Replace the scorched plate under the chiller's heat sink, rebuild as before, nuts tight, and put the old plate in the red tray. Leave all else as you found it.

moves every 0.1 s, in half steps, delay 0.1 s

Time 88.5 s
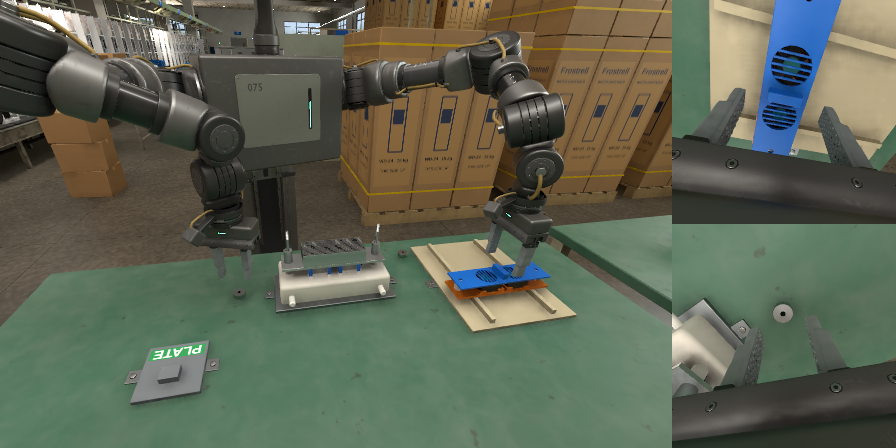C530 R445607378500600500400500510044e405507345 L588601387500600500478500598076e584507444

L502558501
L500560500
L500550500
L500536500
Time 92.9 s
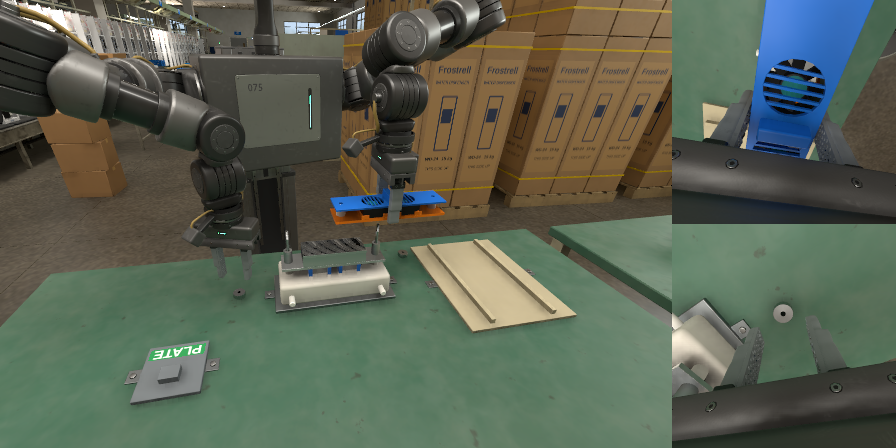C530 R445607378500600500400500510044e405507345 L519574389501600500478500598057e559486431

L401504497e434504461
L432518497e452510471
L457530499e469520476
L481534498
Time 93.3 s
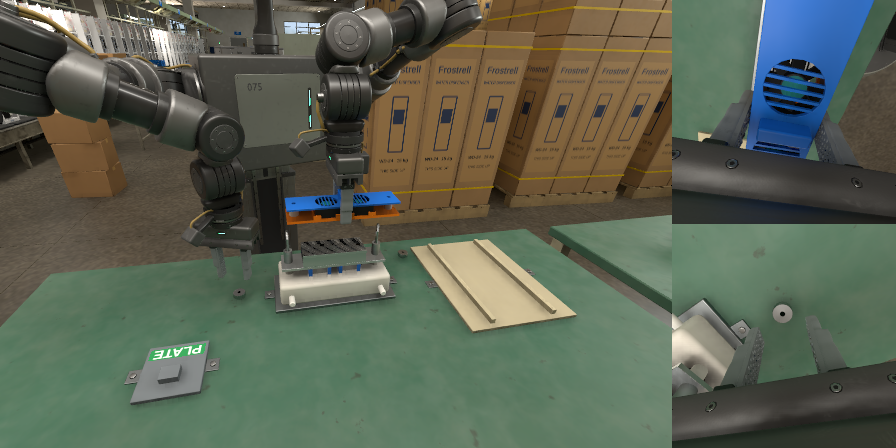C530 R445607378500600500400500510044e405507345 L499575388500600500479500598057e546486423

L494530499
L500520500
hold
hold
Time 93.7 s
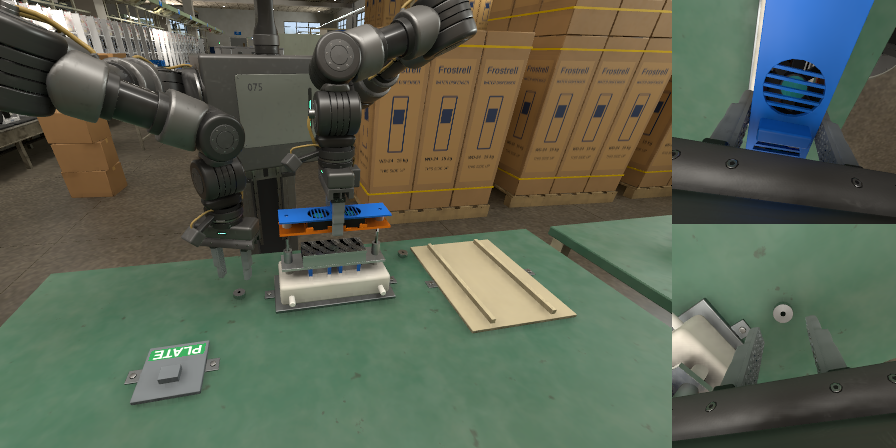C530 R445607378500600500400500510044e405507345 L496581388500600500479500598057e544490421

hold
L499502502
L499510502
L499516502
L500520500
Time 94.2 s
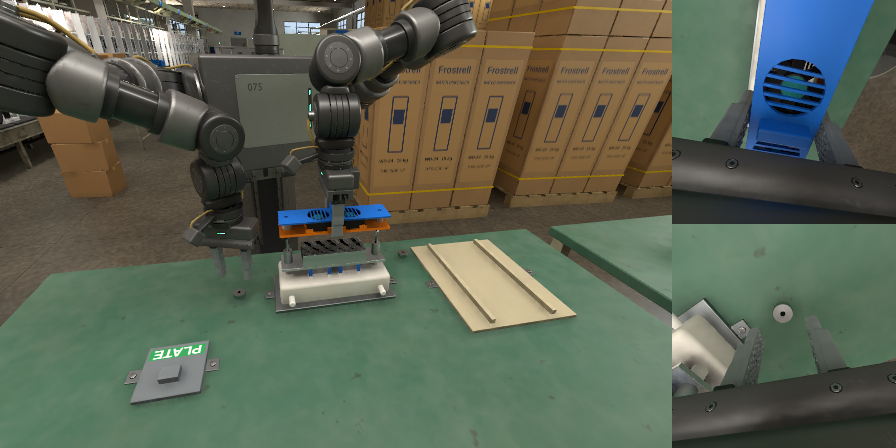C530 R445607378500600500400500510044e405507345 L496582388500600500479500598057e544491420

L500522500
L500524500
L500526500
L500526500
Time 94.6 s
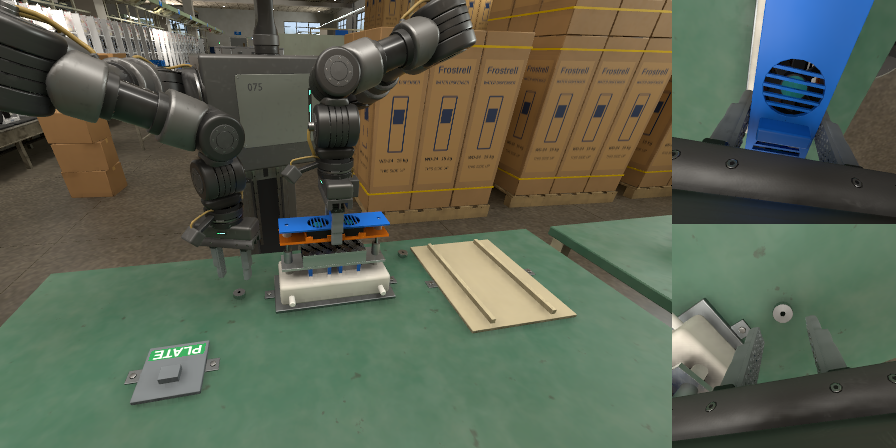C530 R445607378500600500400500510044e405507345 L496587388500600500479500598057e544494419

L500524500
L500522500
L500518500
L499516502
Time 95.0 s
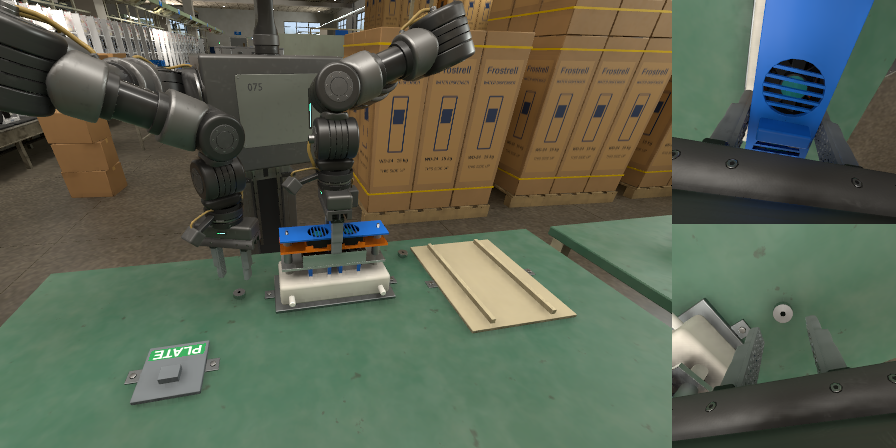C530 R445607378500600500400500510044e405507345 L496592388500600500479500598057e544498417

hold
L499504502
hold
hold
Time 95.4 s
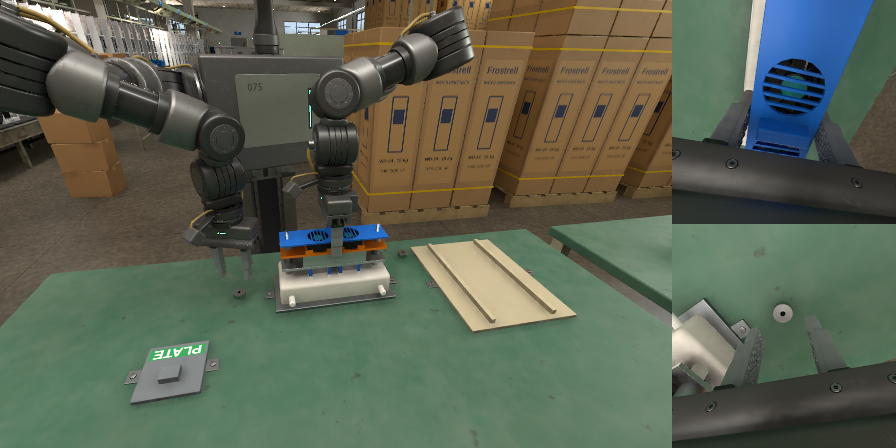C530 R445607378500600500400500510044e405507345 L496594388500600500479500598057e544500417

L500502500500500500515
L500500500
hold
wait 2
L500496500
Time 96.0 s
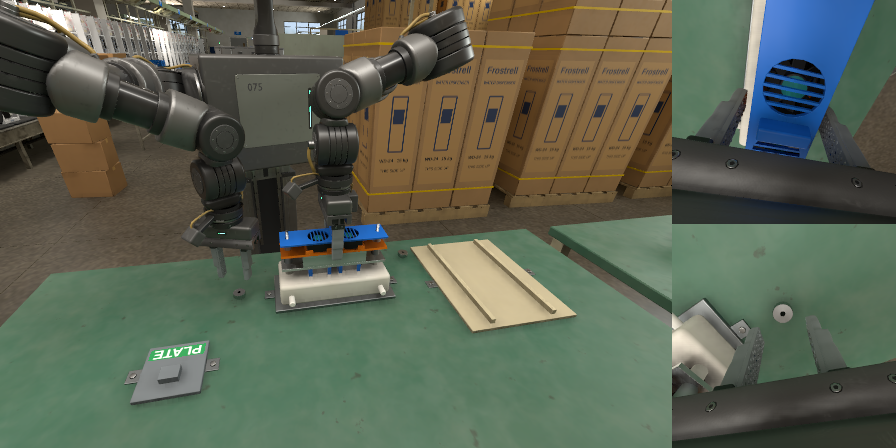C530 R445607378500600500400500510044e405507345 L496594388500600500479500598072e544500417

L500484500
L502466501
L502438501
L503418503e498438525
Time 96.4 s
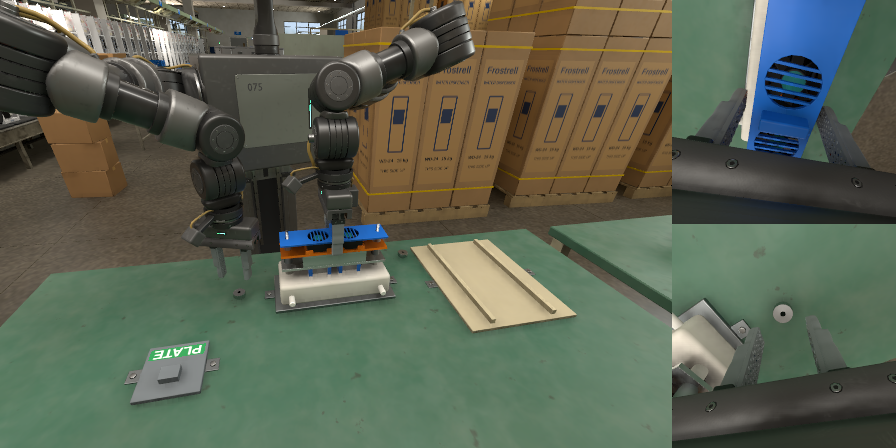C530 R445607378500600500400500510044e405507345 L496590388500600500479500598072e544498418

L511418509500494500500
L526436520500488500500
L552464537502476501500
R502500501 L577486554502466501500
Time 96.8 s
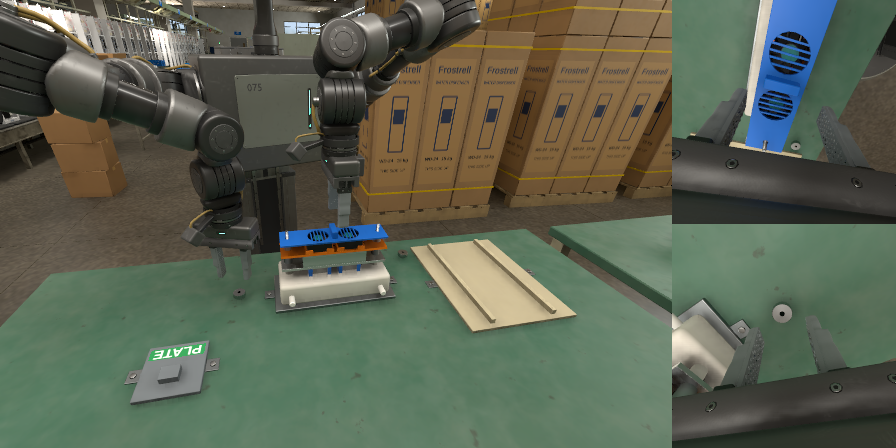C530 R445607378500600500400500510044e405507345 L499575390500600499474501596072e546487423

L597500567500456500500e589482566
L609504576500452500500e592476580
L613502583500448500500e596484591
L608506583502448501472
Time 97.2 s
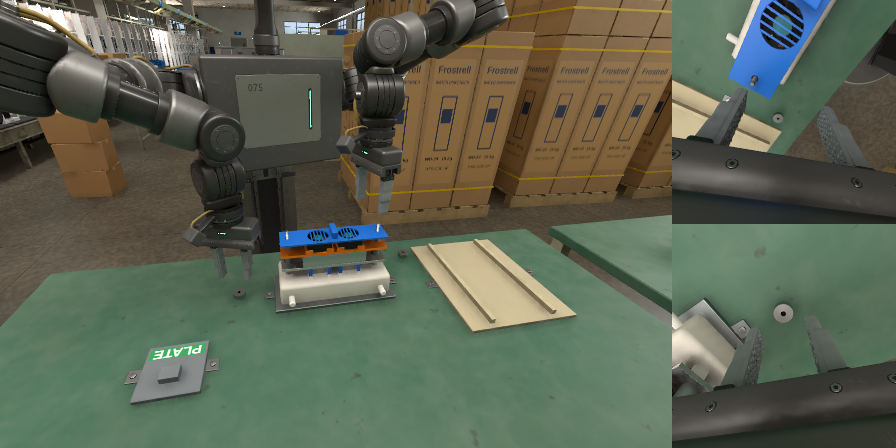C530 R446607378500600500400500510044e405507345 L519575404500600499446500584072e563484435

L603524574503446499500
L591548562503444499500
L567578548501442498500
L543602531500442500500e538576507
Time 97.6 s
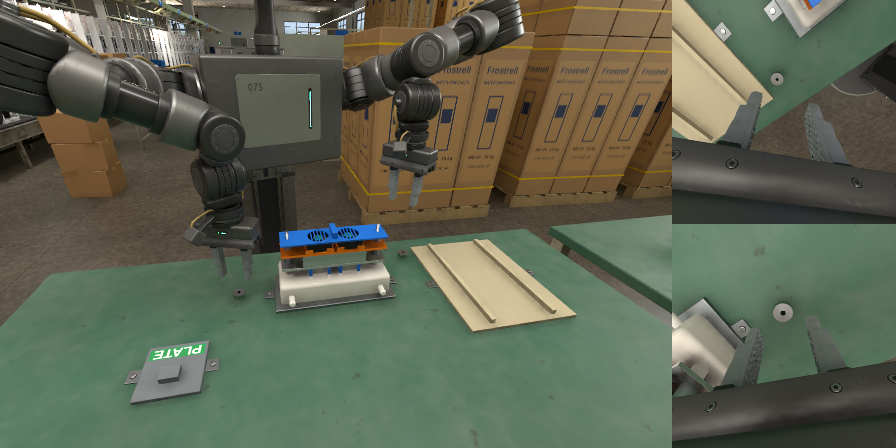C530 R446607378500600500400500510044e405507345 L538581418500600500419500559044e581488451

L520610515500450500500e521578485
L507604505500458500500
L500580500500470500500
L500554500500480500500
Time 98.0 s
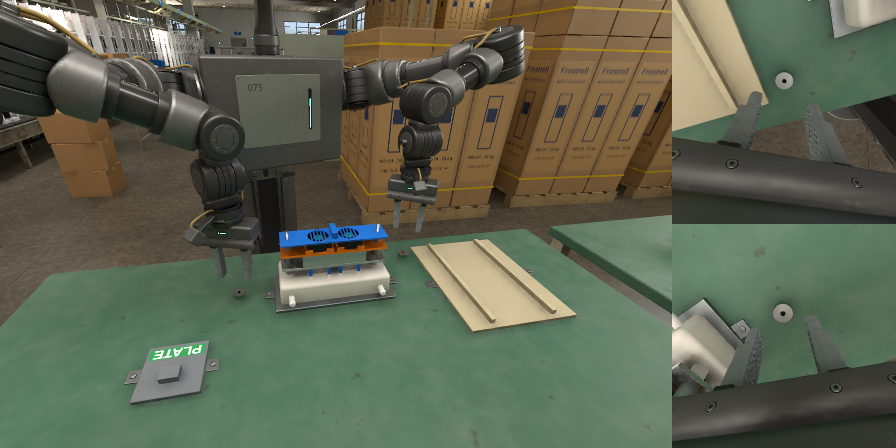C530 R445607378500600500400500510044e405507345 L542602421500600500404500529044e587503451

L500526500498490499500
hold
hold
hold
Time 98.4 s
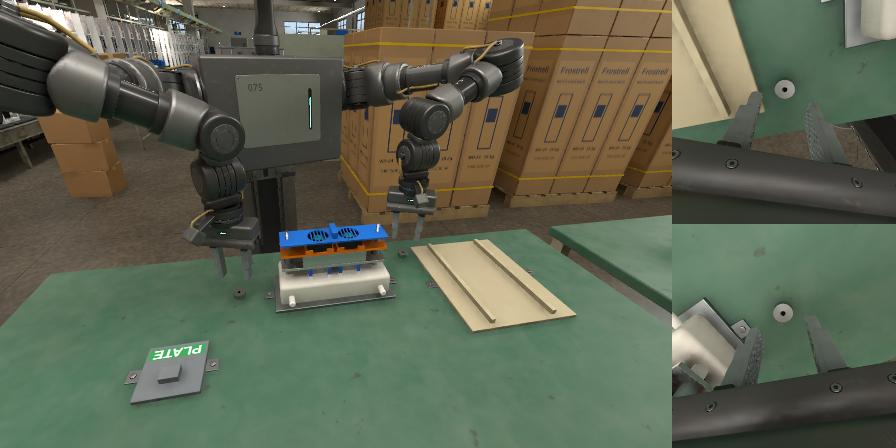C530 R445607378500600500400500510044e405507345 L542607421500600500403500523044e587509449

hold
L500500500
R500508500 L500510500
R500524500 L500526500
R500542500500500500494 L500542500500500500494
R503554499 L501550498
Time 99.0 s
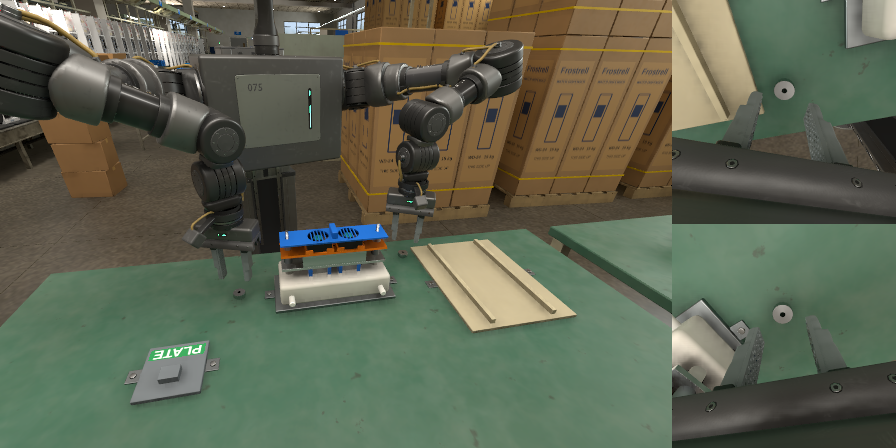C530 R445609378500600500400500510044e406508344 L542609421500600500403500523044e587511448

R502552501e513542495 L500550500
R500544500e512536498 L499544502
R500528500e507522499 L499530502500500500500
R499514502 L498514499
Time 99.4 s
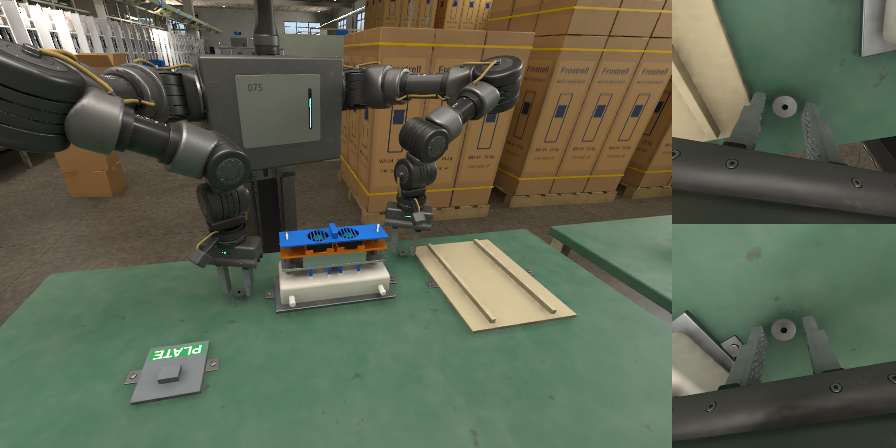C530 R446618378500600500400500510038e408517343 L542619420500600500403500523038e587519447

R500504500
hold
hold
hold
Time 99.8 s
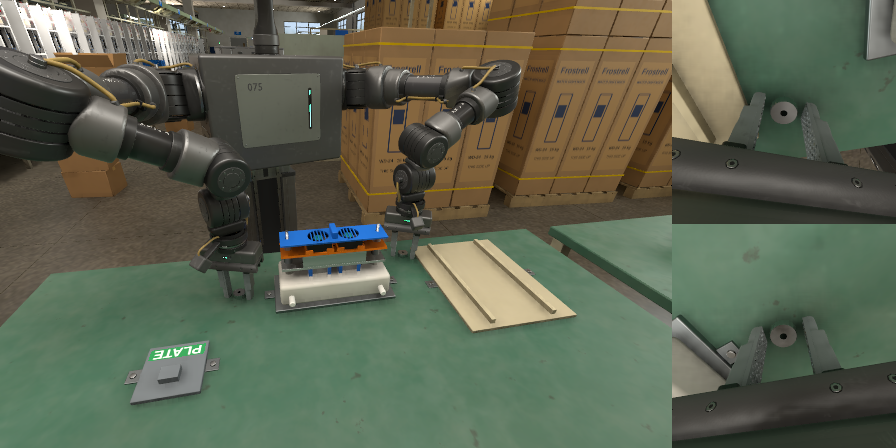C530 R446620378500600500400500510038e408518343 L542620420500600500403500523038e587520446

R500498500500500500462 L502500501500500500462
hold
L500500500
hold
hold
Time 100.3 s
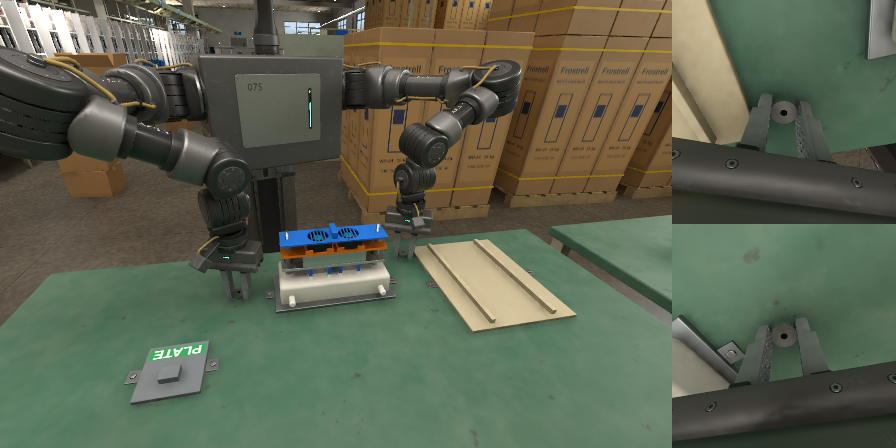C530 R446620378500600500400500510025e408518343 L542620420500600500403500523025e587520446

R499500502
hold
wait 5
R503502499
hold
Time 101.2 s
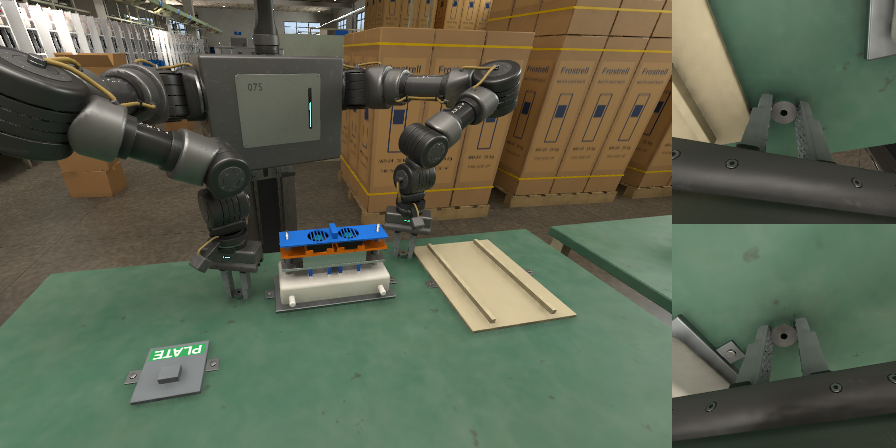C530 R446620378500600500400500510024e408518343 L542620420500600500403500523024e587520446

hold
hold
R500486500500496500500 L500484500500498500500
R500468500500490500500 L500462500500496500500
R500438500500480500500 L500428500500492500500e496438509
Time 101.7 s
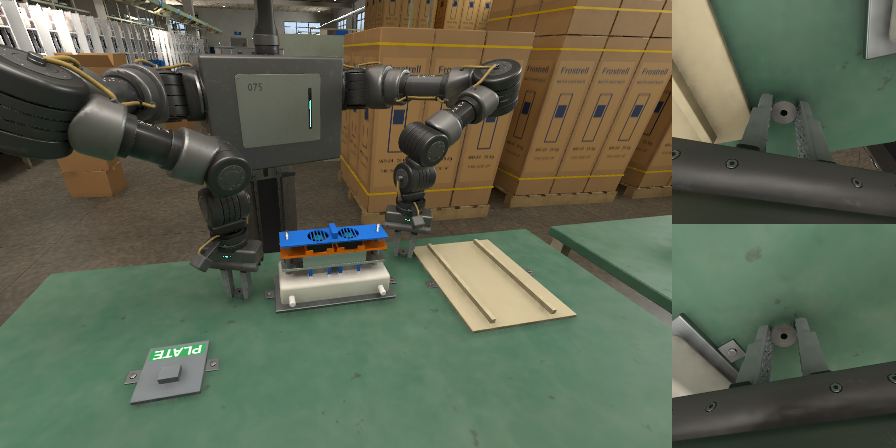C530 R446619378500600500400500508024e408518343 L542619420500600500402500522024e587520446

R499414502500474500500 L499402502500488500500
R501388503500466500500 L498376499500486500500
R504376502500460500500e472388530 L492368492502484501500
R523374503500456500500 L479374474503484499500
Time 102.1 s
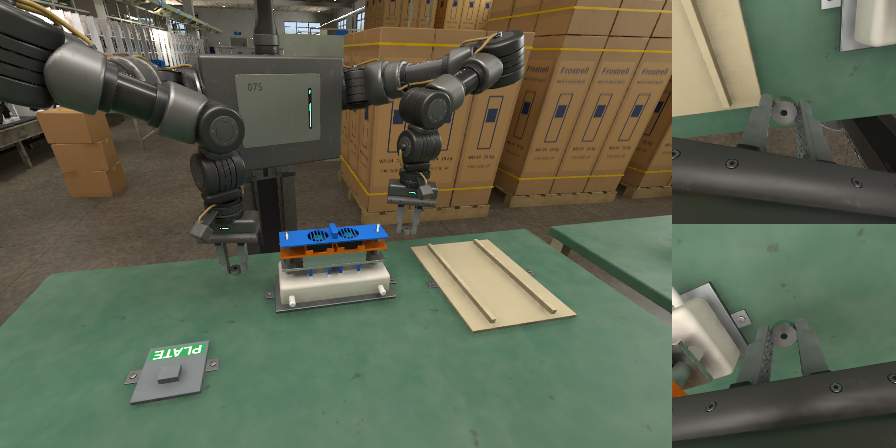C530 R446601378500600500401500489024e405504345 L542599420500600499401500514024e587506450

R546382509500454500500 L459390452501482498500e452412484
R575402512499454502500 L441414425500482500500e433432454
R594424514502456501500 L426438408500484500500
R600448516502462501500 L425458405500486500500
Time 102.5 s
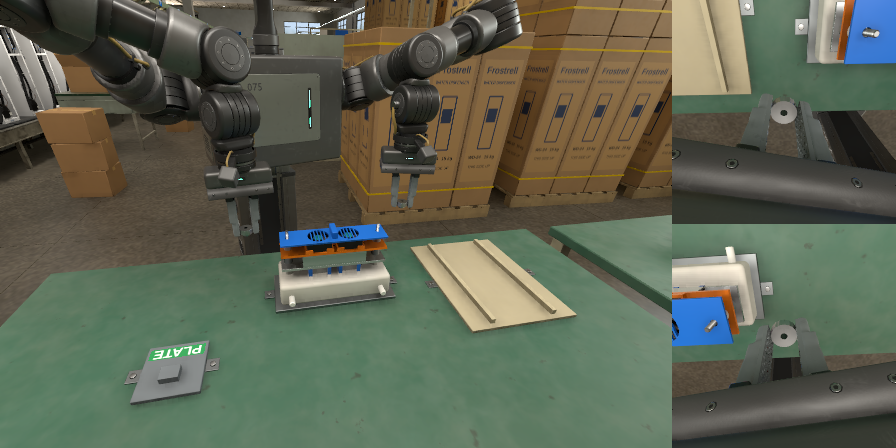C530 R456579380500600499409500459024e406485352 L533578409500600500400500502024e579488448

R588470513500470500500 L432474415500486500500
R561500511500480500500 L449496437499490502500
R538520507501486498500 L465516459497494501500
R518532503 L484530480
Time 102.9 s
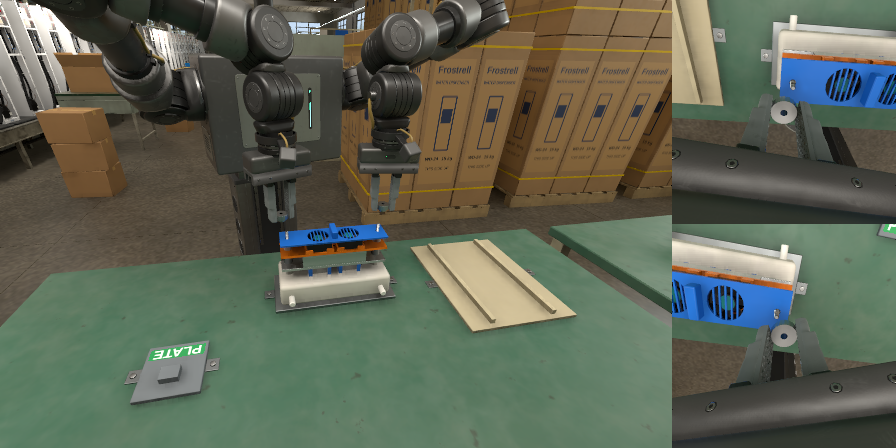C530 R472575382499600500418499442024e420480358 L521574394500600501400500494024e564486435

R506532501 L495534491
R500526500 L500530500500500500500
R499520502 L501522503
R499510502 L499512502
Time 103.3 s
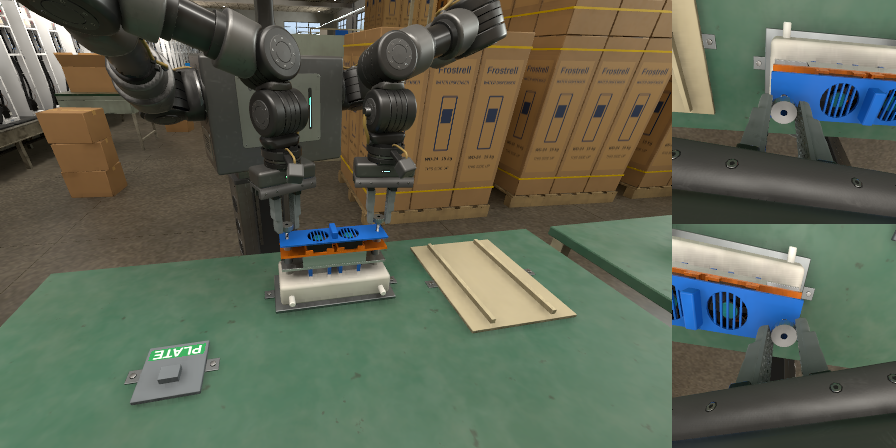C530 R473581383500600501419500441025e424485356 L519581393500600500400500493024e563490431

Le498498499
hold
hold
R500500500
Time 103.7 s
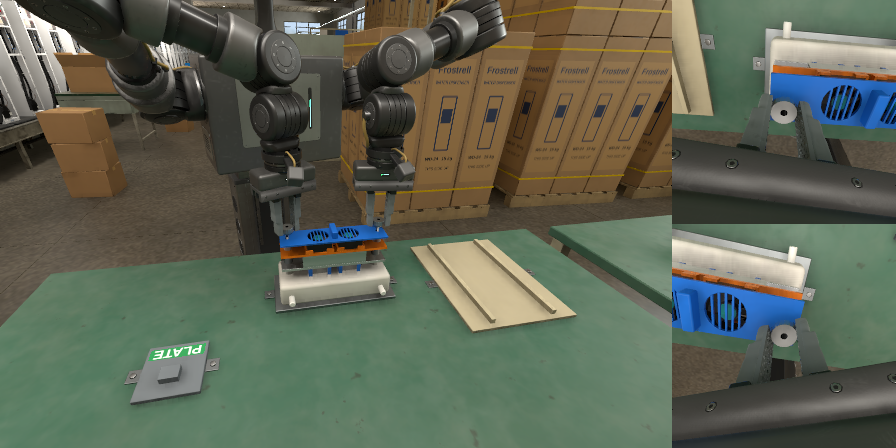C530 R473582383500600500419500441024e424486356 L519582393500600500400500494024e562491431

R500504500 L502502501
R500510500 L502510501
R500514500 L500514500
R500514500 L500514500
R500508500500516500500 L500508500500516500500
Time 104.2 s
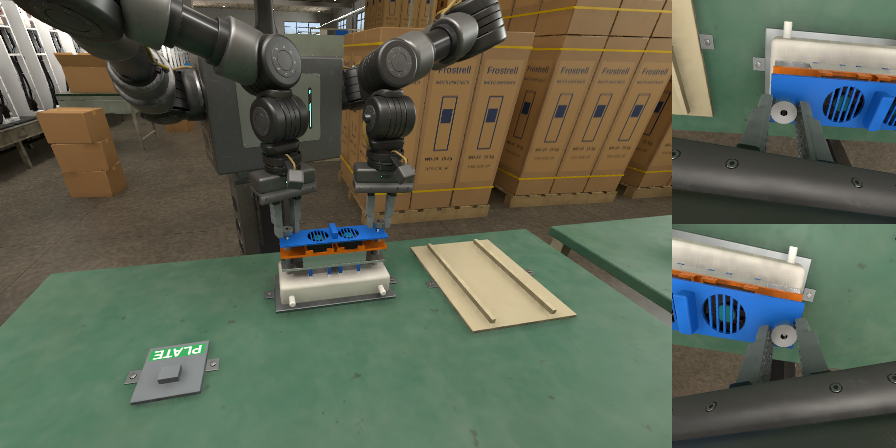C530 R473583383500600500419500441025e425487355 L520583393500600500400500494024e563492430

R500506500500546500500e505500504 L500504500500546500500
R500506500500582500500 L500504500500582500500
R500506500500608500500 L500504500500608500500e490484502
R500506500500624500500 L500504500500624500500
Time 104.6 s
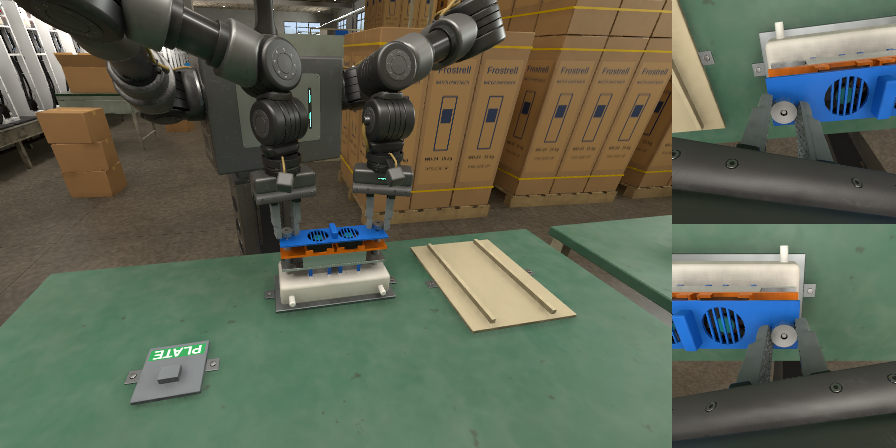C530 R473584383500600500406500465024e425487355 L519584393500600500402500521024e562491430

R500506500500630500500 L500504500500630500500
R502506501500630500500 L500504500500630500500e488482502
R502506501500630500500 L500504500500630500500
R502506501500630500500e503506497 L502504501500630500500
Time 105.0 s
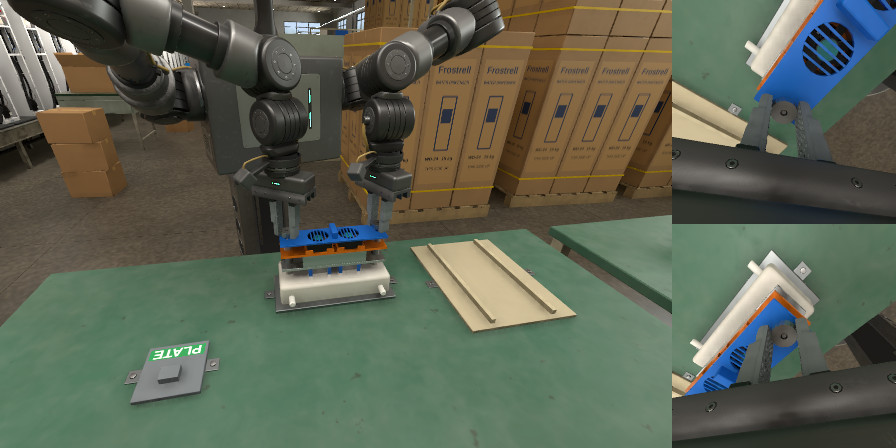C530 R473584383500600500412500547024e425489354 L519584393500600500451500587024e560488431

R502506501500630500500 L502504501500630500500
R502506501500630500500 L500504500500630500500e484480502
R502506501500630500500 L500504500501632498500
R503506499500630500500 L500504500500630500500
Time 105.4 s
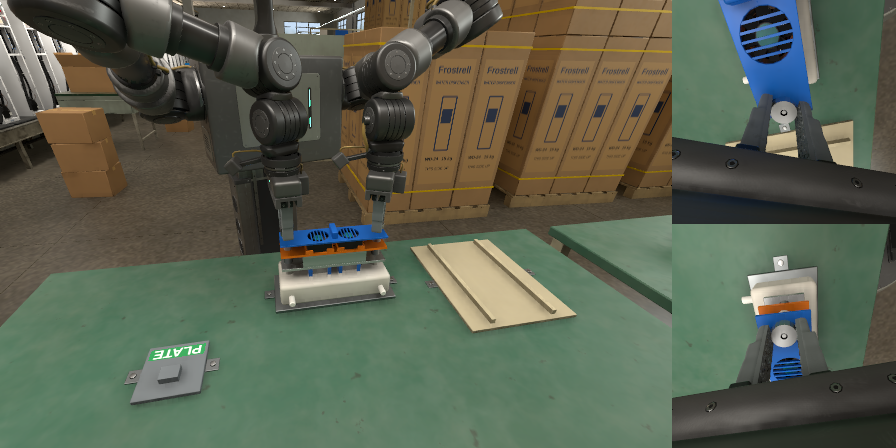C530 R473584383500600500479500598024e425490354 L519584393500600500535500594024e558484431

R503506499500630500500e502508496 L500504500500630500500e485484500
R503506499500632500500 L500504500500632500500
R503506499500630500500 L500504500500632500500
R503506499500630500500e502510496 L500504500500632500500e482482501
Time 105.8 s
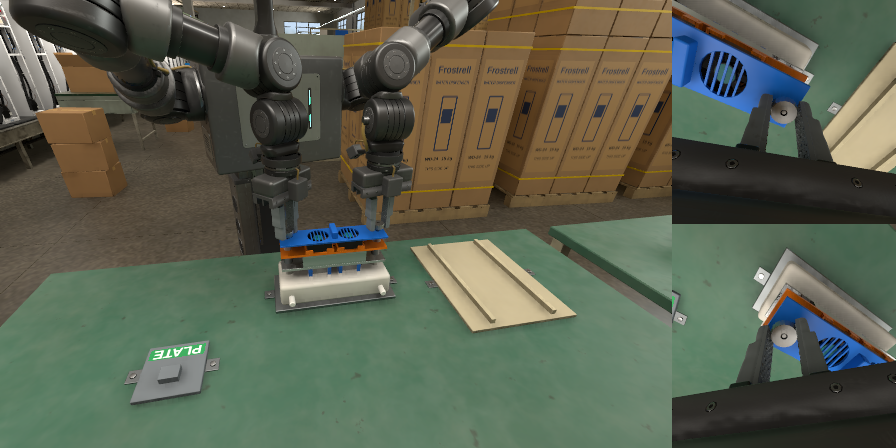C530 R473584383500600500561500579024e425491353 L519584393500600499594500534024e555480432

R501506498500632500500 L500504500500632500500
R501506498500630500500 L500504500500630500500
R501506498500632500500e502508496 L500504500500630500500e496500498
R501506498500632500500e502490505 L500504500501630498500
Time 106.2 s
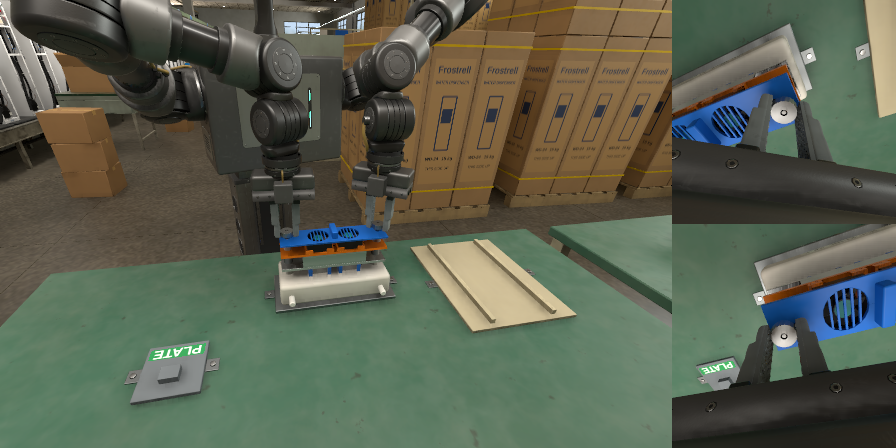C530 R473584383500600500600500504024e425493353 L519584393500600499586500450024e552477432

R501506498500630500500e503482508 L500504500500630500500e496502498
R501506498500632500500 L500504500500632500500e501506498
R501506498500630500500 L500504500500630500500
R501506498500632500500 L500504500500632500500e501502498
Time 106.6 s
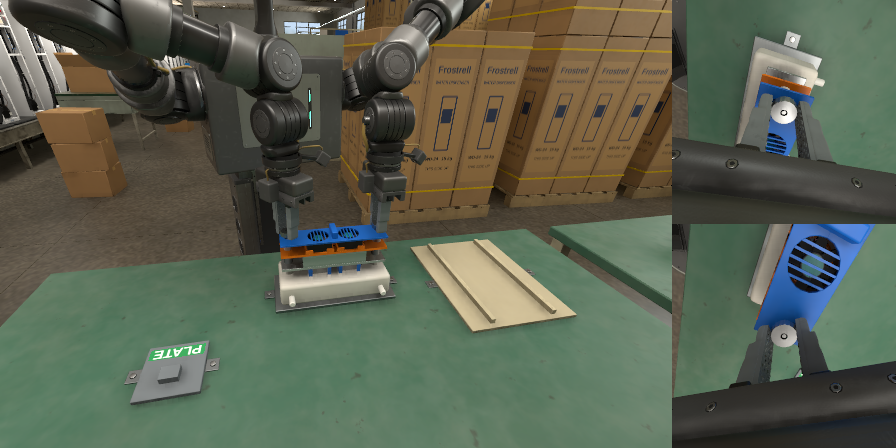C530 R473584383500600500568500426024e425491354 L520584393500600500518500402024e552477432

R501506498500630500500 L500504500500630500500e502504496
R500506500500622500500 L500504500500622500500
R500506500500606500500e501506498 L500504500500606500500
R500506500500576500500 L500504500500576500500
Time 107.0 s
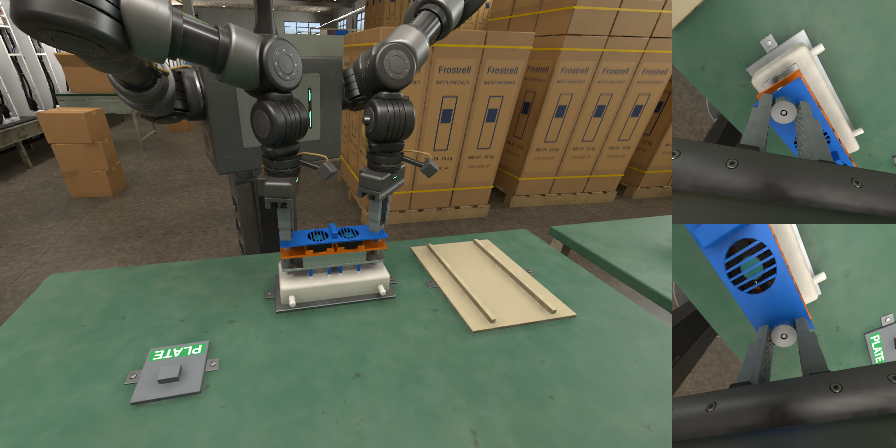C530 R473584383500600500488500401024e425492353 L519584393500600500437500422024e552477432

R500506500500538500500 L500504500500538500500
hold
R500506500500502500500 L500504500500502500500
hold
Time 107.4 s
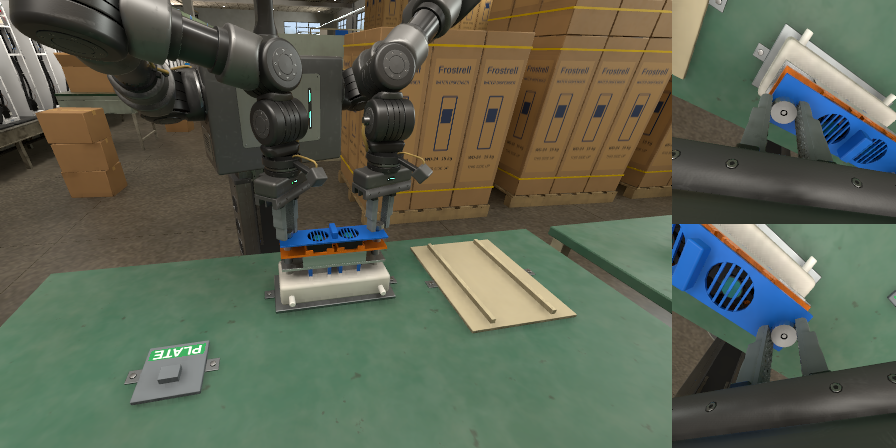C530 R473584383500600500456500410024e425492353 L519584393500600500415500447024e551476432

R500506500500500500510 L500504500500502500510
R500504500 L500502500
R500502500 L500498500
hold
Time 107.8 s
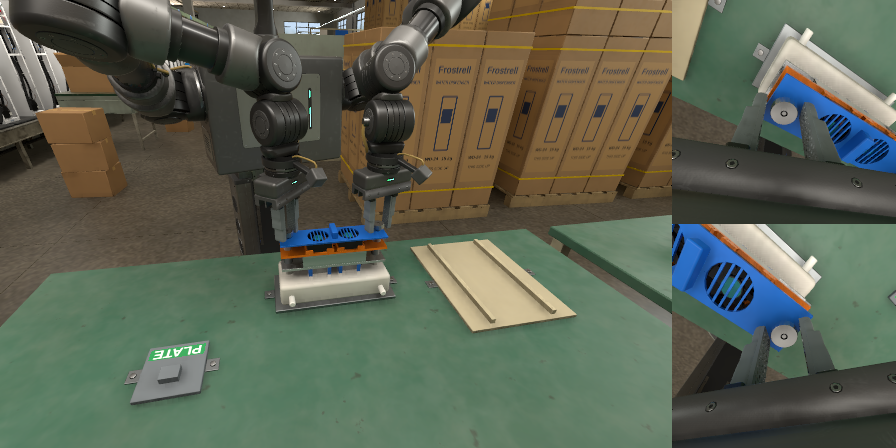C530 R473584383500600500456500410034e424492353 L519584393500600500414500448034e551476432

R500496500500496500500 L499496502500494500500
R500498500500470500500 L499498502500470500500
R500500500500440500500 L500500500500438500500
R500502500500408500500 L501502498500408500500
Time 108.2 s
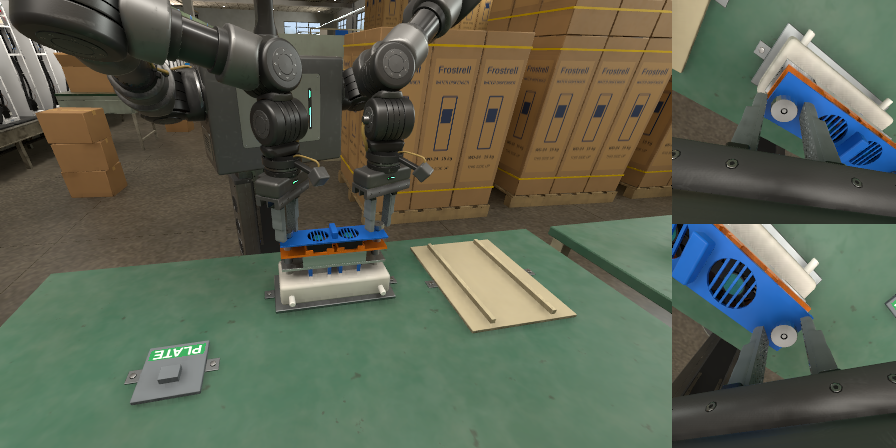C530 R473584383500600500467500405034e424492353 L519584393500600500421500438034e551476433

R500500500500388500500e502490505 L500502500500388500500
R500500500500380500500 L500500500500380500500
R500498500498378499500 L500500500500378500500e513514499
R499500502500376500500 L500500500500376500500
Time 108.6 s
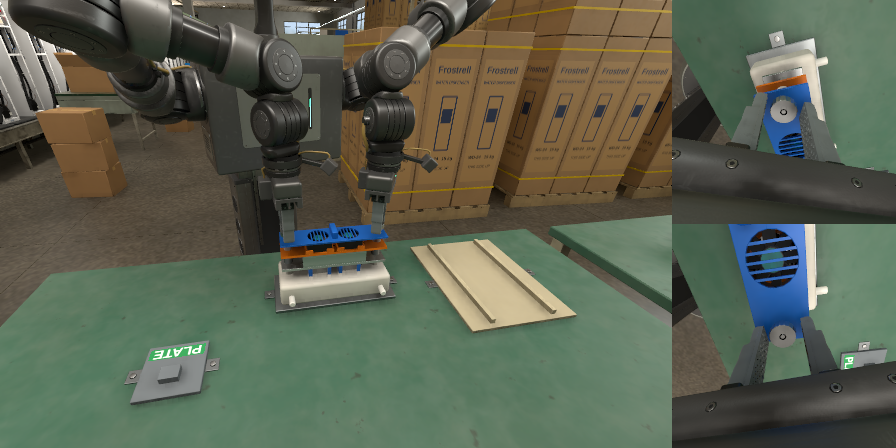C530 R473584383500600500540500408034e425491353 L519584393500600500485500401034e554479432

R500500500500376500500 L500500500500376500500
R500500500500376500500e502490505 L500500500500374500500
R500500500500376500500 L500502500500376500500
R500500500500374500500 L499500502500376500500e510514498
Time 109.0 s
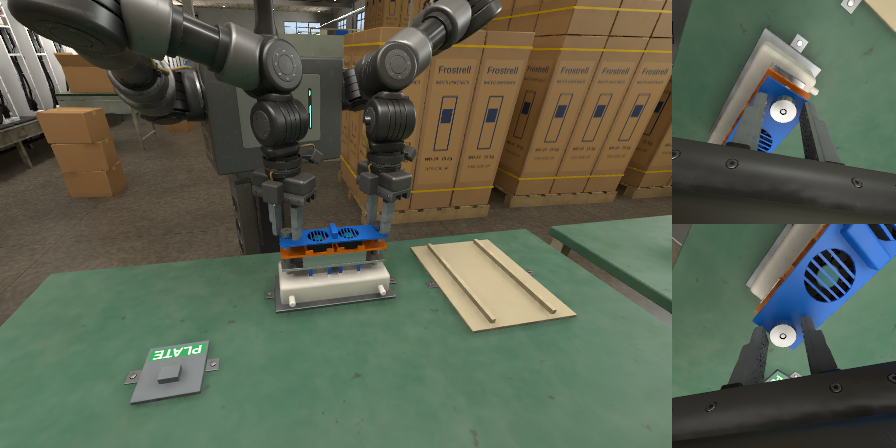C530 R473584383500600500595500468034e425490354 L519584393500600500563500423034e557483432

R499500502500376500500 L499500502500378500500
R500500500500378500500 L500500500500378500500
R500500500500376500500e500492504 L500500500500376500500
R500500500500376500500 L500500500501374498500
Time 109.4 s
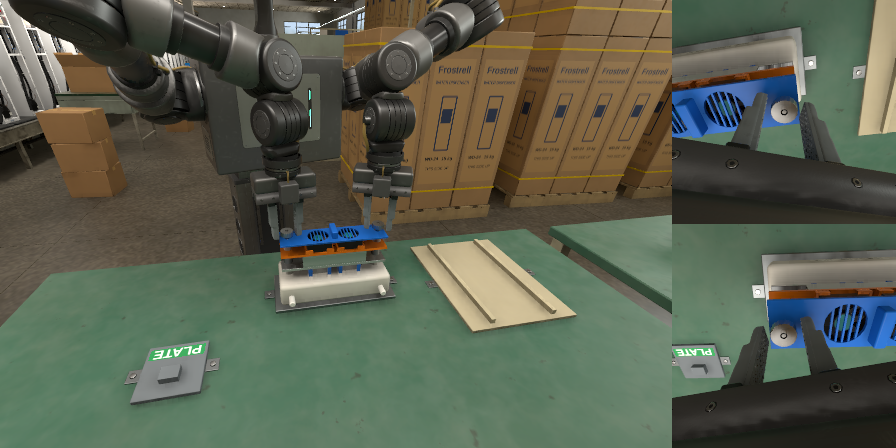C530 R473584383500600500587500549034e425489354 L519584393500600500600500495034e560486431

R500500500500376500500 L500500500501376498500e506514496
R499500502500376500500 L500500500500376500500
R500500500500376500500e502488505 L500500500500376500500
R500500500500376500500 L499502502500376500500
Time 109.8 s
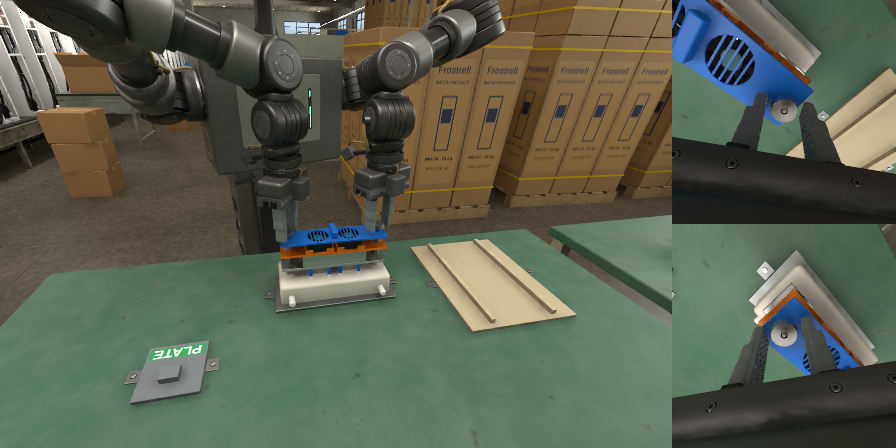C530 R473584383500600500522500598034e425488355 L519584393500600500571500571034e561489431

R500500500500376500500 L500500500500376500500e505512498
R499500502500376500500 L500500500500376500500
R500500500500376500500 L500498500500376500500e503506499
R500500500500376500500 L500500500500378500500e496494500
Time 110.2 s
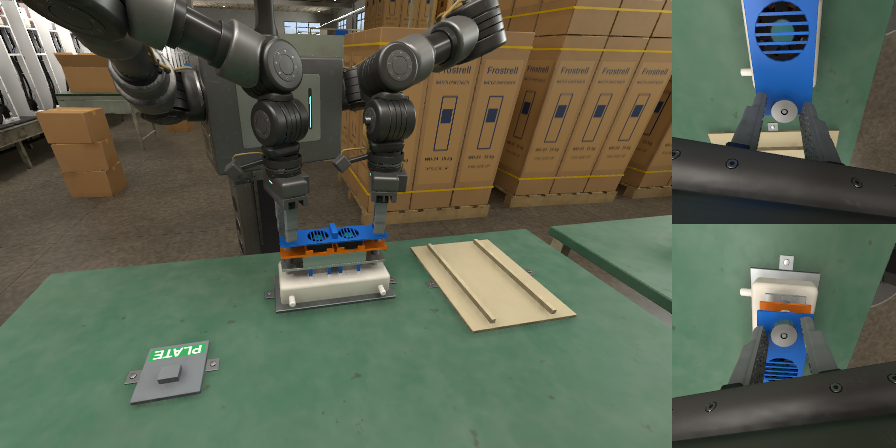C530 R473584383500600500442500581034e426486356 L519584393500600500495500600034e563493430

R500500500502378501500 L500500500500380500500
R500498500502392501500e498492504 L499500502500392500500
R500498500500414500465 L499500502500412500465
R500500500500448500500 L500500500500448500500
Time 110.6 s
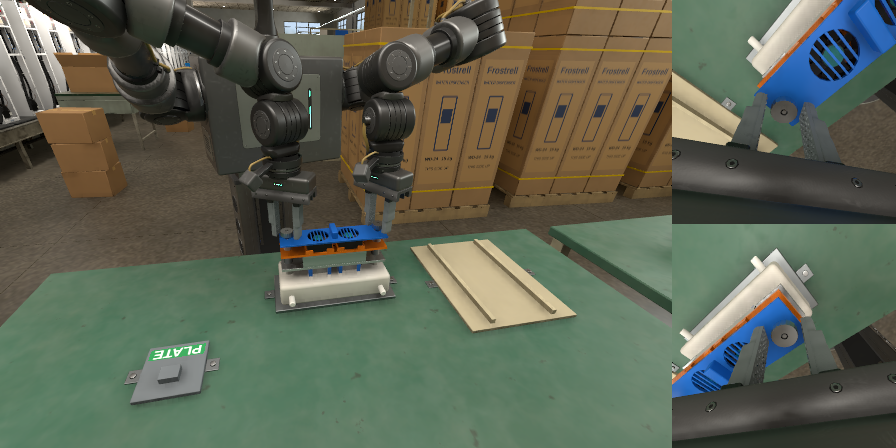C530 R473584383500600500402500518034e426485357 L519584393500600500427500568034e563493430

L500500500500478500500
hold
hold
hold
R501500498500506500500 L500500500500506500500
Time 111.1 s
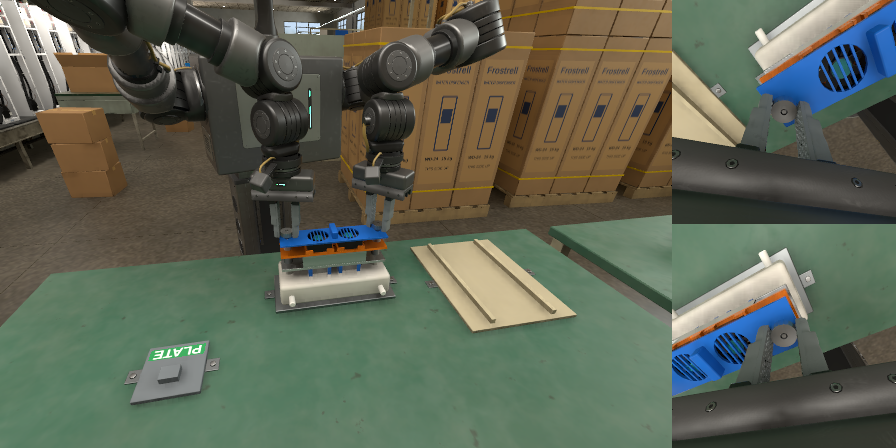C530 R473584383500600500400500502025e426485357 L520584393500600500417500555024e564494430

R501500498500530500500 L500500500500532500500
R501500498500560500500 L500500500500562500500e493486501
R501500498500594500500 L500500500500592500500
R501500498500612500500e499504497 L500500500500610500500
